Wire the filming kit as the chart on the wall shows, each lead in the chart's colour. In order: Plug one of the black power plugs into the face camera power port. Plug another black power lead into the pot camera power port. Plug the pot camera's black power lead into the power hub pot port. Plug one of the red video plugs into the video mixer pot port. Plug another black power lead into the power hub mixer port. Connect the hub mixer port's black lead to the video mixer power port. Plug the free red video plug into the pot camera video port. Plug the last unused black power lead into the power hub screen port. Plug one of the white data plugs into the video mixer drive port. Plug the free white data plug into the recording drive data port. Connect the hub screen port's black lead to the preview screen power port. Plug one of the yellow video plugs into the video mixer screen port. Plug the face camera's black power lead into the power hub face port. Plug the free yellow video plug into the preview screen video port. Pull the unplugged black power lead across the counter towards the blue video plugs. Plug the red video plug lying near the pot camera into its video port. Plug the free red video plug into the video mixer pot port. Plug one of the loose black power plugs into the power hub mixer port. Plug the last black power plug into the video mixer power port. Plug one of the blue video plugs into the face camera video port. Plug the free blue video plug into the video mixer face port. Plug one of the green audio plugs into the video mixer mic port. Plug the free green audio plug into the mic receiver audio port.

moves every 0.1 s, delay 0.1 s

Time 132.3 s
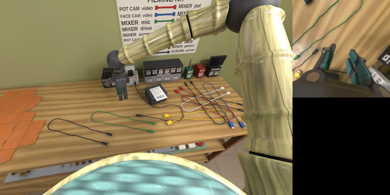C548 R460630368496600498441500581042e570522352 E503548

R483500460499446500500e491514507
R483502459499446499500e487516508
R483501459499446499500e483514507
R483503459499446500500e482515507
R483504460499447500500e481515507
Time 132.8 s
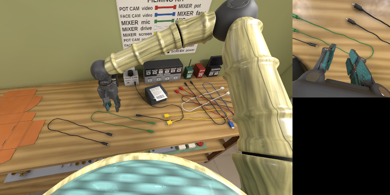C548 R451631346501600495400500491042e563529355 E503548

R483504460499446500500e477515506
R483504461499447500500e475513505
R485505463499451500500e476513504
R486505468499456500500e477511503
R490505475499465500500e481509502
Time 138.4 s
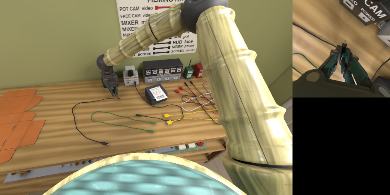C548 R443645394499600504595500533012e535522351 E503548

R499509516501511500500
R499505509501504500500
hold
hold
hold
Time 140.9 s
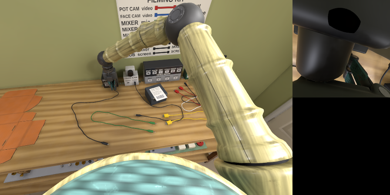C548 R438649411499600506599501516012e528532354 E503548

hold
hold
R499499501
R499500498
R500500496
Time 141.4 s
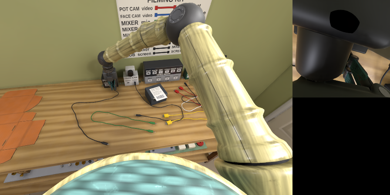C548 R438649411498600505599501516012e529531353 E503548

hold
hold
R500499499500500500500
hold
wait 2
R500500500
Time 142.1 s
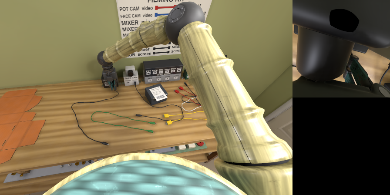C548 R438648410499600505599500516012e528531353 E503548

hold
hold
hold
R500500500500500500530
hold
hold
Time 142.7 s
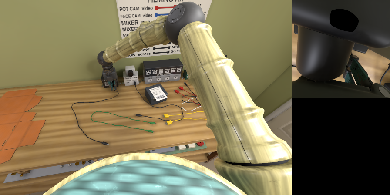C548 R438649411499600505599500516024e528531353 E503548

hold
R500499499
R500493494499499500500
R501483486499496500500
R501477476500484500500
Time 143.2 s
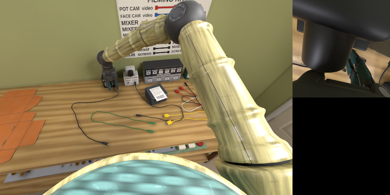C548 R438645408499600505598500519042e530528352 E503548

R500478467500467499500e521484497
R500480462500456499500e526490500
R499483461499451500500e527493501
R499484460499450500500e525497502
R498486459499450500500e523502503
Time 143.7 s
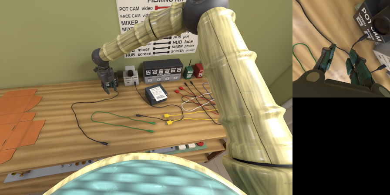C548 R438634388495600504556500583042e542521352 E503548

R498489459499449500500e521506504
R498492460499449500500e518509505
R499494460499449500500e515511506
R498496459499449500500e512513506
R499498460499450500500e508514506
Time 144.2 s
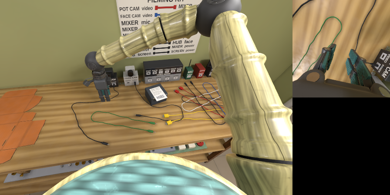C548 R437630366494600498463499593042e551525354 E503548

R499500460498450500500e505515506
R499501459498449500500e502516506
R499501459499449500500e498515505
R498501460499450500500e495514505
R498501460498450500500e491513504
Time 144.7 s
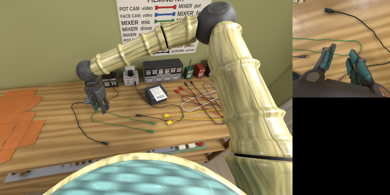C548 R437630344498600493403500523042e552533357 E503548

R499503460498450499500e489513504
R499503460499450499500e488514504
R499503461499450500500e486513503
R499505460499450499500e482511502
R499505462499453499500e481509501
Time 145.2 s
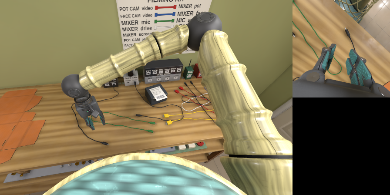C548 R437631322506600494425500434042e544539358 E503548

R499505466499458499500e483508501
R500504473499465499500e484507500
R499503479499473500500e488505500
R499502487499483500500e493503500
Re497502500
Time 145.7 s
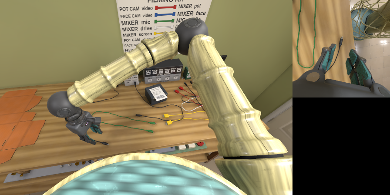C548 R436633308509600498475500403042e536542358 E503548

R500500499500499500500
hold
R500500500500500500491
R501506501
R502515503500501500500
R503524505e499515503
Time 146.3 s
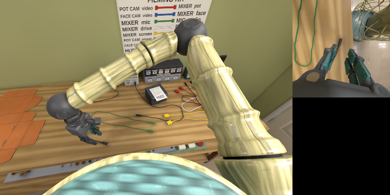C548 R437635309509600498476500403033e536543359 E503548

R503531507500501500500e499519504
R503533506500501500500e499518504
R503529503e499514503
R501523501e497514502
R500516500
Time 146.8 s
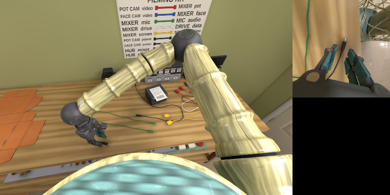C548 R438651311509600497474500403033e535553360 E503548

R500509500
hold
hold
R500503500500501500490
R500503500500501499490
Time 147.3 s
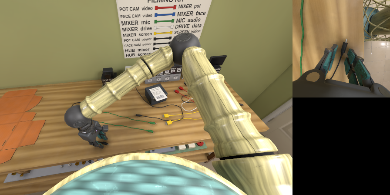C548 R438654311508600497474500403033e535553361 E503548

R500503500500500499490
R500503502500500499477
hold
hold
hold
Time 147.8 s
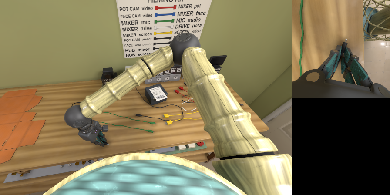C548 R438654311509600497474499403012e535554361 E503548

hold
R500489503500503500500
R502476508500508500500e511486499
R511469519500522500500e527483500
R521469530500536499500e540481500
R527470538500544500500e548480498
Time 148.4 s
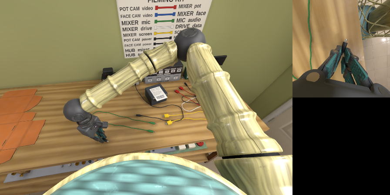C548 R441644317508600496452500412012e546546361 E503548

R528473539500546500500e549480496
R528475540500547500500e548479493
R528477541500548499500e545479491
R529481542500550499500e544483490
R530485543500551500500e543485489
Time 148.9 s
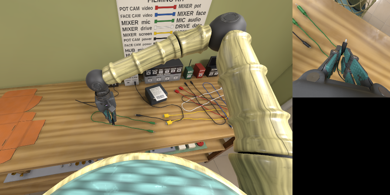C548 R456630339502600490402500483012e572535357 E503548

R531489544500552500500e541486488
R531492544500552500500e536486487
R531496544500553500500e532486486
R531498545501553500500e528486486
R531499546501553500500e524487487
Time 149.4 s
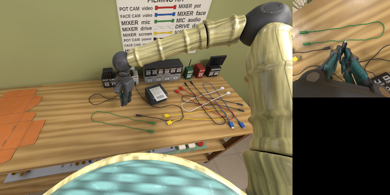C548 R473626364492599492432500573012e592528349 E503548

R531500545501552500500e519486488
R532501545500553500500e515486489
R531502544501552500500e510486490
R531503545501553500500e505488492
R531504545501553500500e501488493
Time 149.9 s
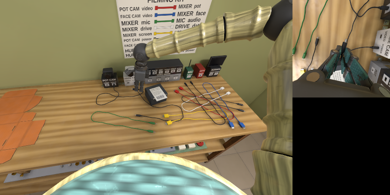C548 R490627388489599502525500597012e600522344 E503548

R532506544501553500500e496489496
R531509543501552499500e492491499
R530514542501550499500e487495503
R527521538501544500500e485500506
R517531524501529500500e486508509
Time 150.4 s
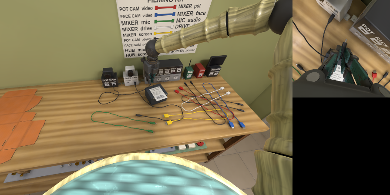C548 R507632412496599510594501534012e596519344 E503548

R507538509501512499500e489515511
R501533501501503499500
R499523499
R499512499
hold
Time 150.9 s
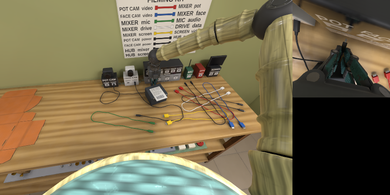C548 R511648417498599512599500516012e592525348 E503548

hold
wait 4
R499499499
hold
R499500500
hold
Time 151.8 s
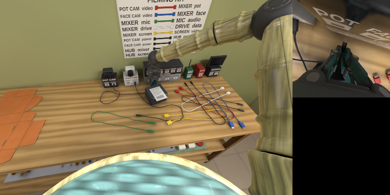C548 R510648417498599512599500516012e592525348 E503548

R498500500
R494500499
R492500498
R494500499
R496500501
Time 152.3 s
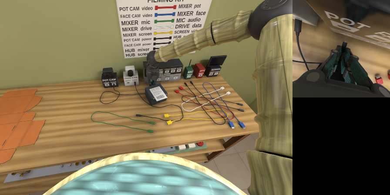C548 R508648416498599512599500516012e590525349 E503548

R498500503
R499500505
R499500505
R499500503
R499500503
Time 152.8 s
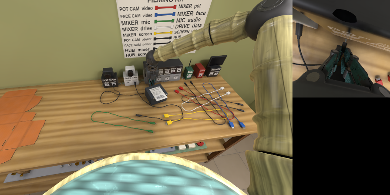C548 R507649418498599511599500516012e588526349 E503548

R499500504e503505501
R499500505e502506502
R499500507e500503501
R499500507
R499500508
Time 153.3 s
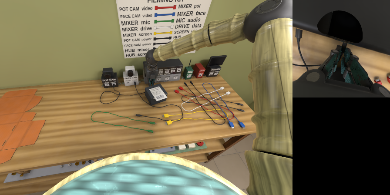C548 R507648420498599511599500516012e588528351 E503548

R499500509
R499500509
R499501507
hold
hold
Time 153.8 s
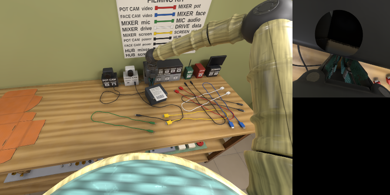C548 R507648422498599510599500516012e588528351 E503548

R500501502
R500501499
R500500498
R500500498
hold
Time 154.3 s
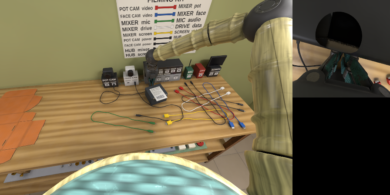C548 R507648421498599512599500516012e588527350 E503548

hold
R500499500500500500500
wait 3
R500500499500500500530
hold
hold
R500499500
hold
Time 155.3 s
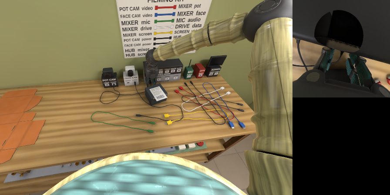C548 R507648421498599512599500516042e588527350 E503548

hold
R500495498
R500484495
R502471493500499500500e509484490
R506458492499498500500e515480486
R516454493499495500500e524480482
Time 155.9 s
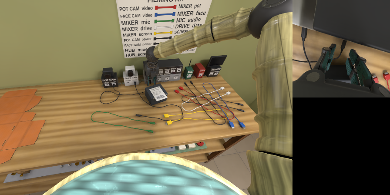C548 R508639419498599512599500517042e592520346 E503548

R534466490498488500500e538489480
R549482487497482499500e550499478
R557491486497480499500e553505477
R559498486497479499500e552509476
R558503485497479499500e548513476
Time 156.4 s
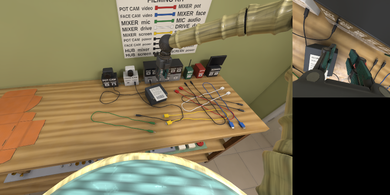C548 R530626413496600508590500543042e617519334 E503548

R555507486497480498500e544514477
R549512488497483498500e536515481
R541516490498485498500e528514485
R531516492499489498500
R520511495499493499500
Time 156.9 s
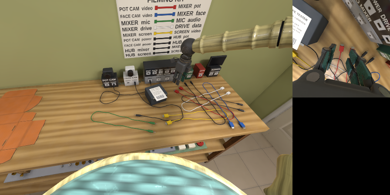C548 R557632406497600503571500570042e635526323 E503548

R508504497
hold
hold
R499500500
hold
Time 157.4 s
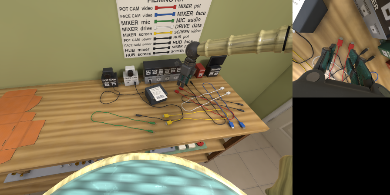C548 R561634405497600502568500573042e637527323 E503548

hold
R500500501
hold
hold
R498509498
R497520496500499500500
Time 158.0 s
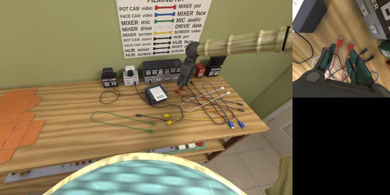C548 R561634406497600502568500573042e636528323 E503548

R497529495e499512507
R497532495e499515508
R498531495e498514508
R499526497e498512507
R499520498e498509506
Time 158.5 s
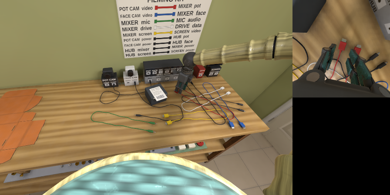C548 R559650403497600502568500574042e635534328 E503548

R499513500e498506504
R500507500e499504502
Re500501500
hold
hold
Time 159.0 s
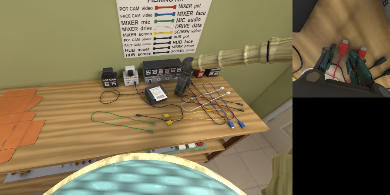C548 R559654403497600502568500574042e635536329 E503548

R500501499500500500490
R500501499500500500490
R500502499500500500490
R500502500500500500469
hold
hold
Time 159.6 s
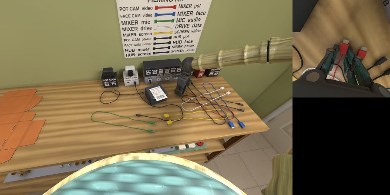C548 R559654403498600502568500574020e635535329 E503548

hold
hold
hold
hold
hold
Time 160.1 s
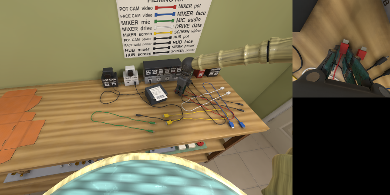C548 R559654403497600502568500574020e635536329 E503548

hold
R501488499
R501474498e506489490
R495460497500502500500e503483490
R486455497500505500500e497479493
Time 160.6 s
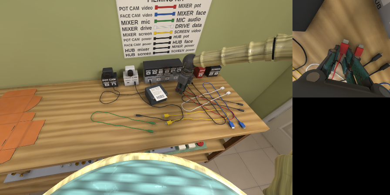C548 R559645402497600502569500573020e636531325 E503548

R469463495500510500500e484477502
R454475494500515499500e472477511
R448480493500518499500e465478516
R448481493499518500500e464479515
R449480494500518501500e463480514
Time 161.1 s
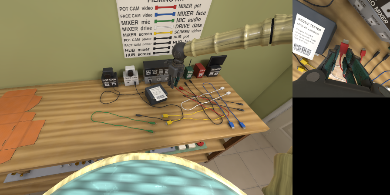C548 R537630399499600503586499551020e622518330 E503548

R449481498500518501500e462482514
R451485509500517500500e458486516
R455490520500517500500e457494519
R464504524500514501500
R474517523500511501500
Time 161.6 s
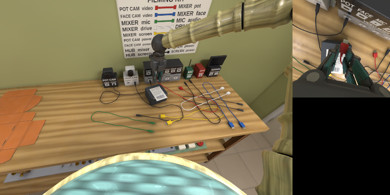C548 R512624405500600502598500522020e600514340 E503548

R485520519
R493514515501502500500
R498507508
hold
hold
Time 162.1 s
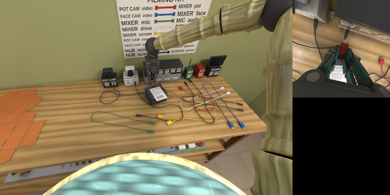C548 R507631411500600503599500516020e592518344 E503548

R500500500
hold
R497500504
R493500510e495507505
R492500513
